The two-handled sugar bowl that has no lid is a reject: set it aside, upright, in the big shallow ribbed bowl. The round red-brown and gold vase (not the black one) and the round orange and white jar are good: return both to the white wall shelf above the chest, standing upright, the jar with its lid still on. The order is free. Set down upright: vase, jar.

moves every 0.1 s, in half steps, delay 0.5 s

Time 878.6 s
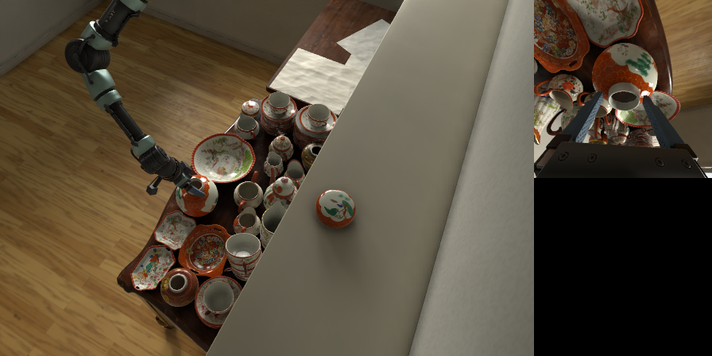C558 R451765411531592522442500581073e394659441

R502476500
R500464500
R498456498
R498462500
R500474500
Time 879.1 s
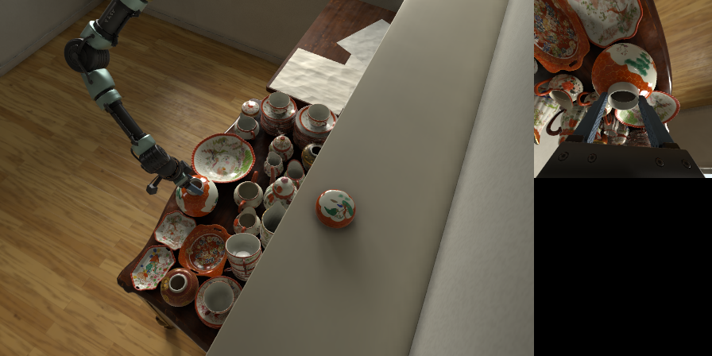C558 R451765411531593522442500581056e393659441

R500486500
hold
hold
Re503506505
Re505516515
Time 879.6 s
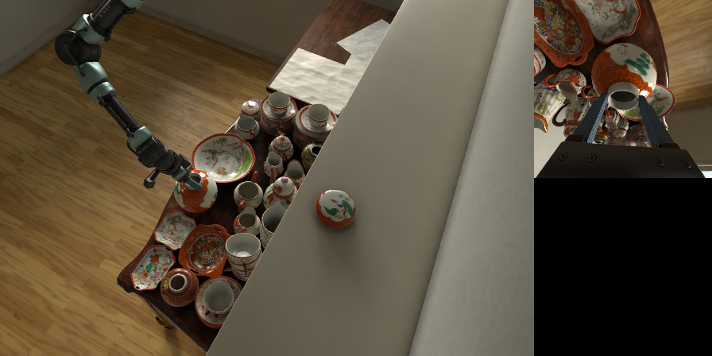C558 R451756411531593522442500581056e389654442

Re507522525
R500494500e511526530
R502474500e499508523
R502450500
R505424497500502500500
R513404495
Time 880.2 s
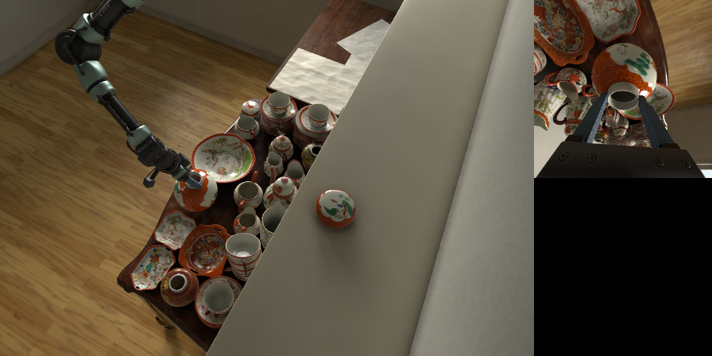C558 R451755411531592522442500581056e389655443

R525396495502502498500
R537398492502504498500
R547404488
R554408484500502498500e509492463
R560410483500504498500
